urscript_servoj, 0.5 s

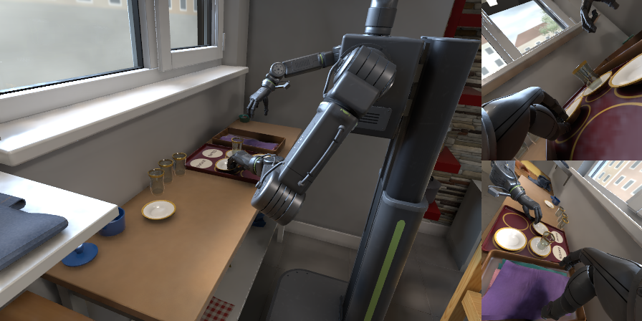R joints 76 85 -93 110 108 -44 -43, 436 -332 151, 0 0 -100, 57 82 0, 70, tips 13 -2 105, 20 80 106, 6 81 105, -8 34 55, -18 33 50. L joints 26 29 -84 106 -52 -53 92, 429 -36 28, 58 -27 -77, -69 32 -64, 0, tips 12 -32 104, 17 -44 104, 4 -45 105, -11 -45 103, -23 -43 92. Torso joints 746. Base. Camera 107 874 514, 28 -86 -43, -94 -34 5
servoj([1.3304, 1.4807, -1.6301, 1.9117, 1.8873, -0.7626, -0.7488]) # right
rq_move(34) # right
set_thumb([0.013, -0.002, 0.105]) # right
set_index([0.020, 0.080, 0.106]) # right
set_middle([0.006, 0.081, 0.105]) # right
set_ring([-0.008, 0.034, 0.055]) # right
set_little([-0.018, 0.033, 0.050]) # right
servoj([0.4453, 0.4998, -1.4622, 1.8446, -0.9044, -0.9238, 1.5978]) # left
rq_move(255) # left
set_thumb([0.012, -0.032, 0.104]) # left
set_index([0.017, -0.044, 0.104]) # left
set_middle([0.004, -0.045, 0.105]) # left
set_ring([-0.011, -0.045, 0.103]) # left
set_little([-0.023, -0.043, 0.092]) # left
set_torso([0.746])
set_base([0.000, 0.000, 0.0000])

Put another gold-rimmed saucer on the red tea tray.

servoj([1.3304, 1.4795, -1.6301, 1.9102, 1.8878, -0.7631, -0.7490]) # right
rq_move(35) # right
set_middle([0.006, 0.080, 0.105]) # right
servoj([0.4535, 0.4982, -1.4620, 1.8460, -0.8502, -0.9250, 1.5635]) # left
set_thumb([0.012, -0.043, 0.101]) # left
set_index([0.017, -0.037, 0.101]) # left
set_middle([0.004, -0.044, 0.103]) # left
set_ring([-0.011, -0.043, 0.103]) # left
set_base([0.000, 0.000, 0.0002])
